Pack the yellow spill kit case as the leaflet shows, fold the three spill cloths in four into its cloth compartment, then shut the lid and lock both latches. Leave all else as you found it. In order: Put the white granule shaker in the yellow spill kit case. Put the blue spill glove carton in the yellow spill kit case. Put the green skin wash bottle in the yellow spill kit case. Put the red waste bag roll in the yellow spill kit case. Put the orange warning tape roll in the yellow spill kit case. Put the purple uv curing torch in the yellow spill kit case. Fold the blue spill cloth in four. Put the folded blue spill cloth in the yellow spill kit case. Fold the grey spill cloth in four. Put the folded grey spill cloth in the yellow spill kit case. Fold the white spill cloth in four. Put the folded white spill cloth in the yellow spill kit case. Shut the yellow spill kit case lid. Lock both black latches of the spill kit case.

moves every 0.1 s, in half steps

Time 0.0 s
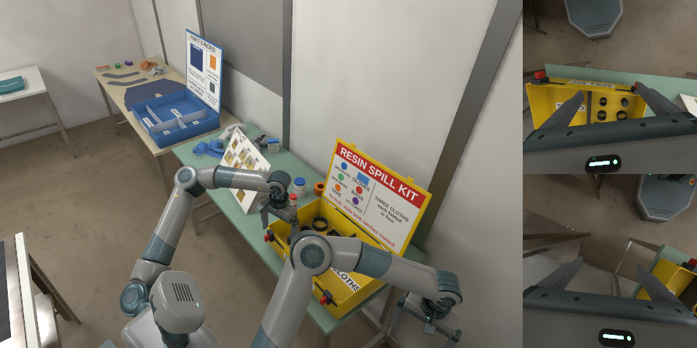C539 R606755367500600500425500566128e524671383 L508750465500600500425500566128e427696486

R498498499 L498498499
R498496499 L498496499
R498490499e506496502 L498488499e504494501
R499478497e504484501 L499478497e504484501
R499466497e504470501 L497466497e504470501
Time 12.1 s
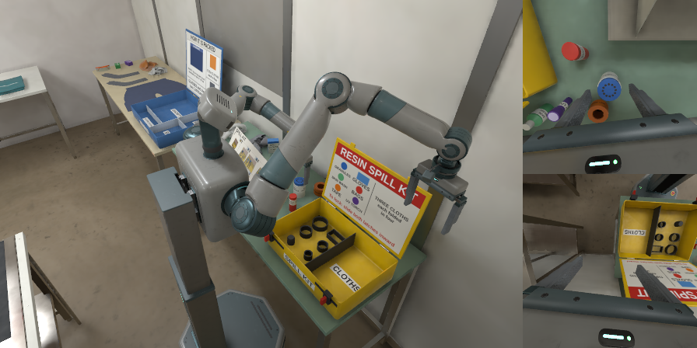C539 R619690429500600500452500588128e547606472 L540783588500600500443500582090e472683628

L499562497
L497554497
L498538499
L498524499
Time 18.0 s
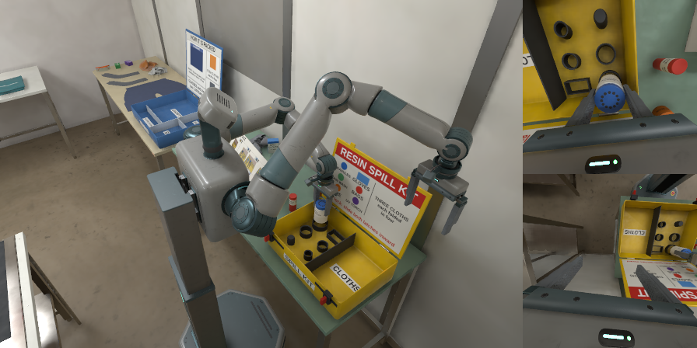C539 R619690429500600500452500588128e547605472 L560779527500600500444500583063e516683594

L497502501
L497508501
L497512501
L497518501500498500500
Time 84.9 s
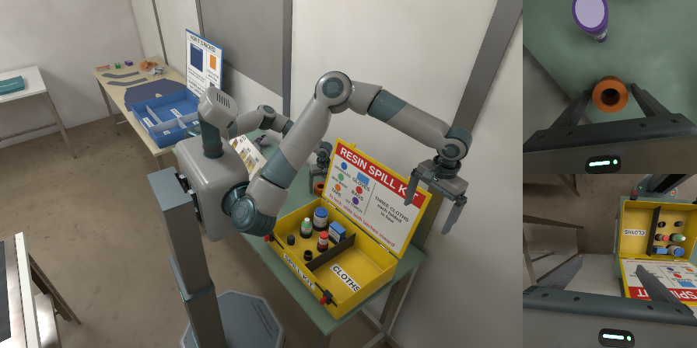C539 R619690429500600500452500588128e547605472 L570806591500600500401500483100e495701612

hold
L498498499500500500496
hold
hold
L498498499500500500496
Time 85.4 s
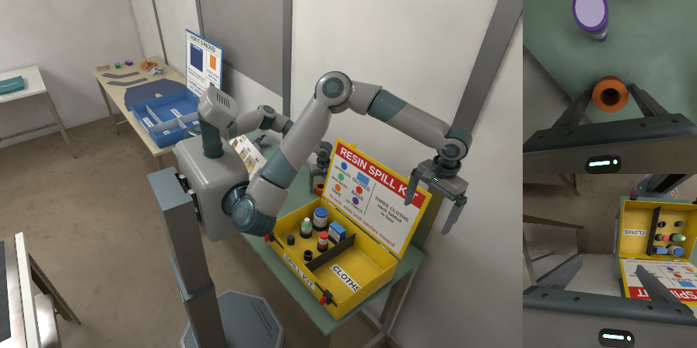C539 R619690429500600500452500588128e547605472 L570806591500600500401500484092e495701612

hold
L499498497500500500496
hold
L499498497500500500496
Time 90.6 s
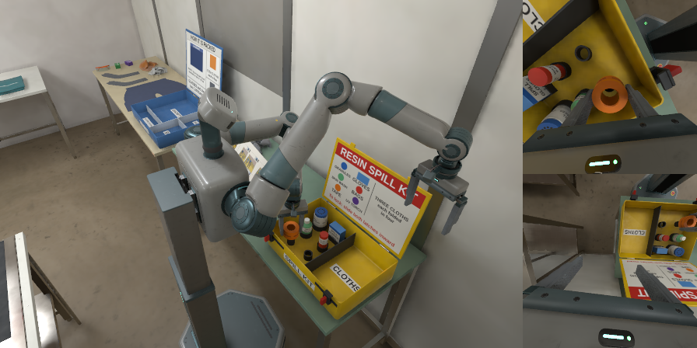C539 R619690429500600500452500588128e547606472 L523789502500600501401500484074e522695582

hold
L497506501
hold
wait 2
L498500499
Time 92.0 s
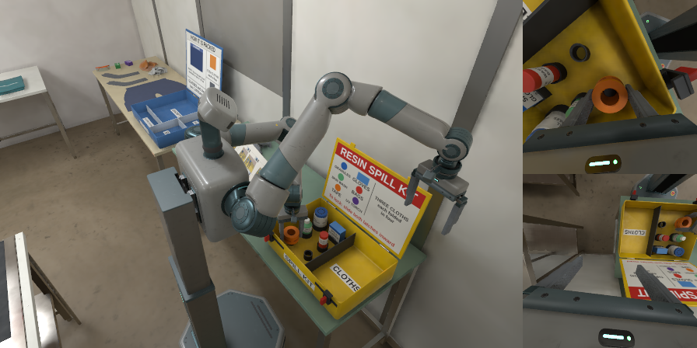C539 R619690429500600500452500588128e547606472 L524797503500600501401500484074e521702582

L498526499
L498526499
L499524497
L499524497
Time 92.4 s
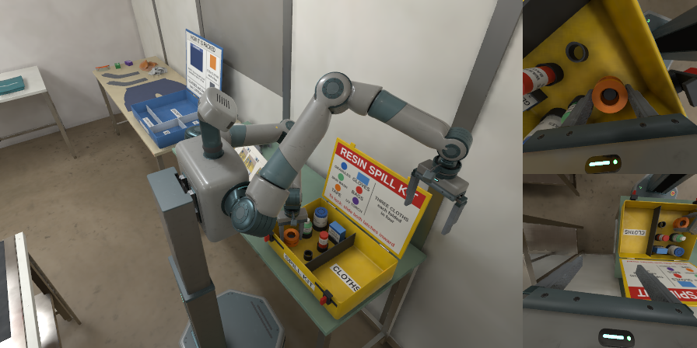C539 R619690429500600500452500588128e547606472 L524801503500600501401500483074e521705581

L499520497
L499516497
L499510497e500500500
L499506497
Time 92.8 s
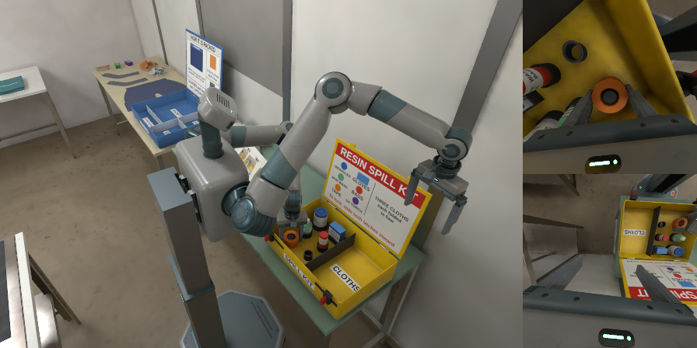C539 R619690429500600500452500588128e547606472 L523804503500600501401500483074e520707581

hold
hold
hold
L499500497500500500510
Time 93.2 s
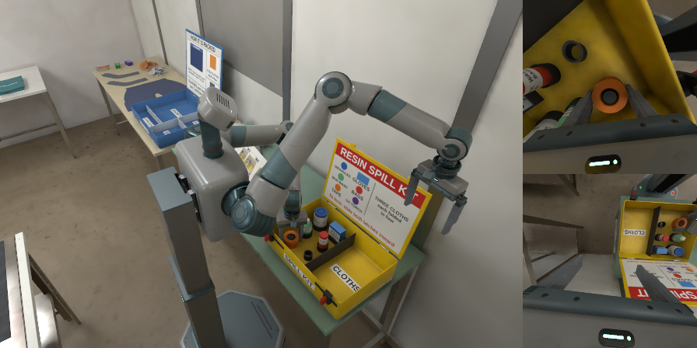C539 R619690429500600500452500588128e547605472 L524804503500600501401500484079e521707581

hold
hold
hold
hold
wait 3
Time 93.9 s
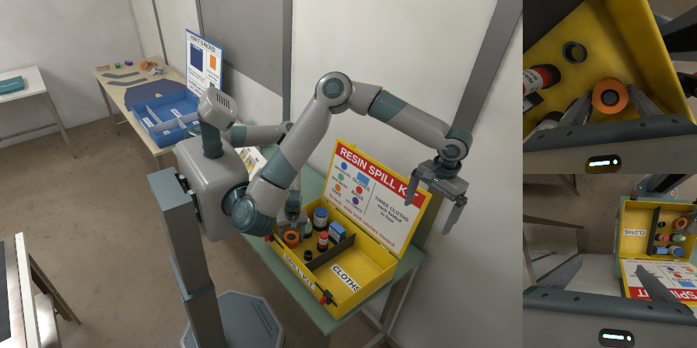C539 R619690428500600500452500588128e547605472 L524804502500600501401500484084e521707580

L497498501
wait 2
L497492501
L497480501
L497460501
L497440501
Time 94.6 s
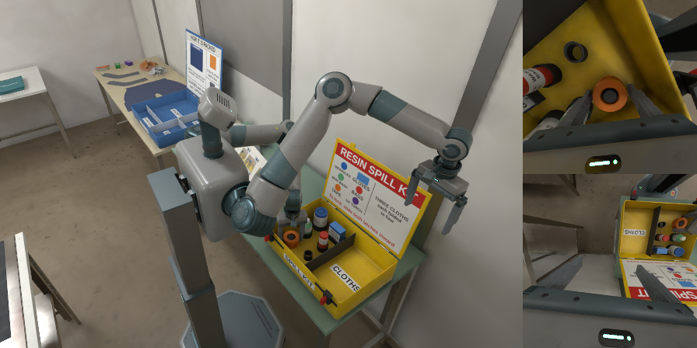C539 R619690429500600500452500588128e547605472 L524802502500600501401500484084e521705581

L495420502
L495406502
L495398502
L497396501e505422510
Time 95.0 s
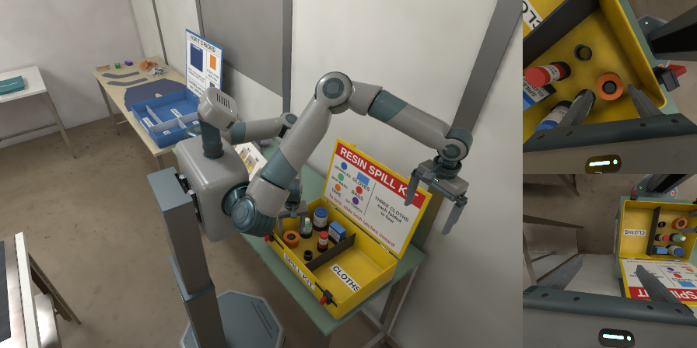C539 R619690428500600500452500588128e547605472 L523788503500600501401500483084e522696583

L497396508e500420513
L500400517500500500496e491420526
Re507504498 L506414542494498498500e463432563
L514432570488498498496
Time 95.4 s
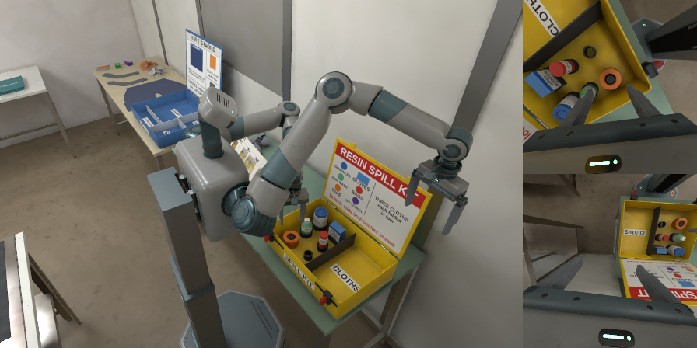C539 R619690428500600500452500588128e547605472 L524772505501600500401501483080e521683587

L520454596484496497500
L521468611482494498496
L523478616480494495500
L525480617480494495496
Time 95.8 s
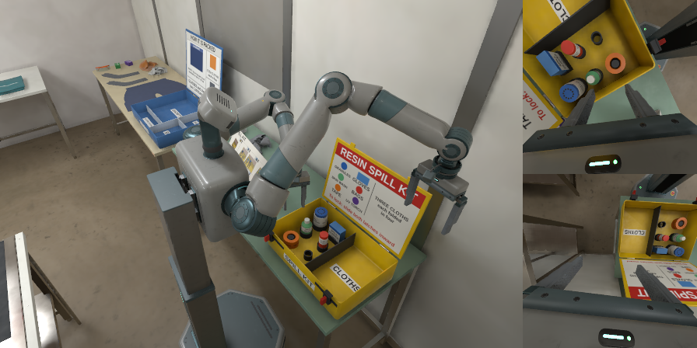C539 R619690429500600500452500588128e547605472 L528765522502599490402500481072e504679607

L526480615482494496500
L527482613482494496496e378500585
L534482611482494496500e384502572
L541486607480494495500e395504559
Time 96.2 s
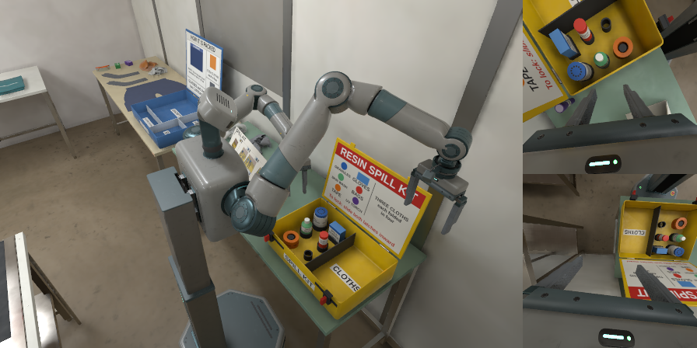C539 R619690429500600500452500588128e547605472 L532762541505598480403500477064e483679623

L559492599480494495500
L575498589480496495500
L590504578481496493500
L596508571481496493500
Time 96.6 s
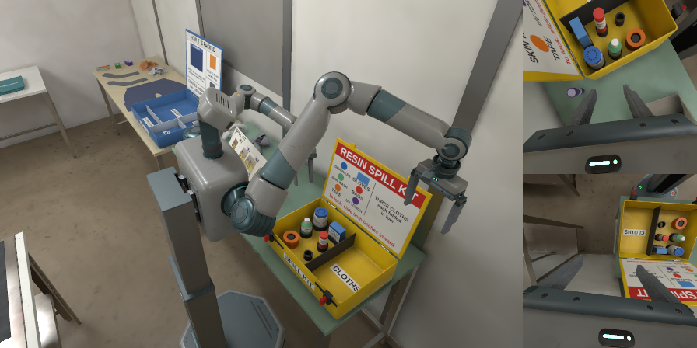C539 R619690429500600500452500588128e547606471 L543762556508595468403500475064e472682629

L599508568481496493500
L600508566481496493500
L600510564481498493500e534534482
L598514559481498493500
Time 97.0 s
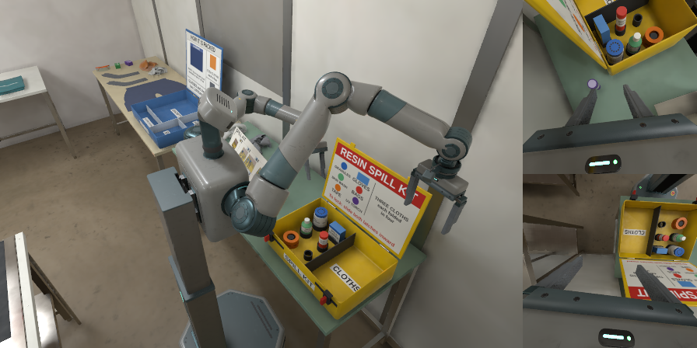C539 R619690429500600500452500588128e547606472 L560763568511590458404500473064e474688627

L579530536485498495500
L556544509491498495500
L532552486497498497500
L517548476
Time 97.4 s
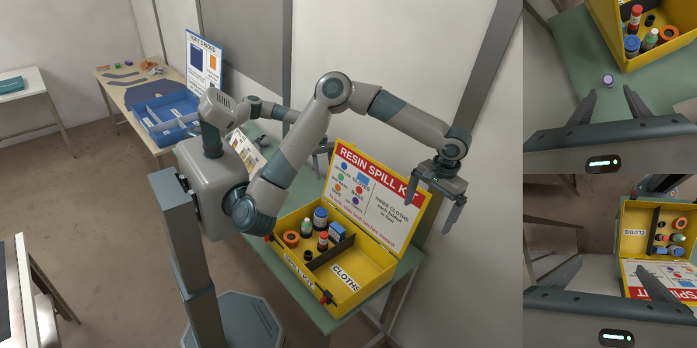C539 R619690429500600500452500588128e547606472 L571770572513586452404500473064e480694624

L508536477
L502526482
hold
hold
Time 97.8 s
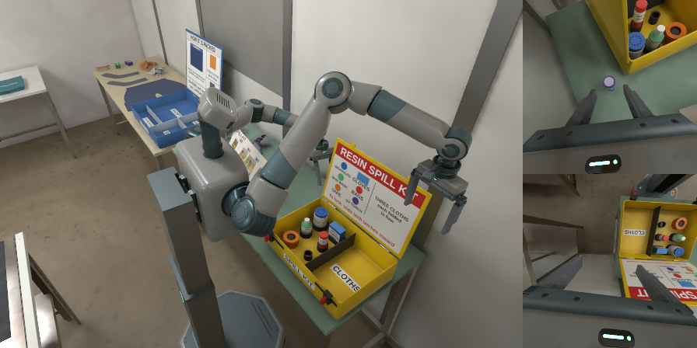C539 R619690429500600500452500588128e547605472 L573775569514587452404500472064e482698622

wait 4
L499498497
hold
hold
L499502496
L501506492
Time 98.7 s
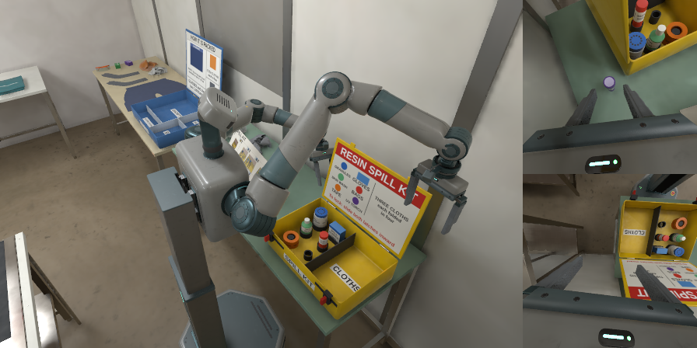C539 R619690429500600500452500588128e547606472 L573775569514587452404500472064e482698622

L501516485
L502526482
L504538476
L506546470
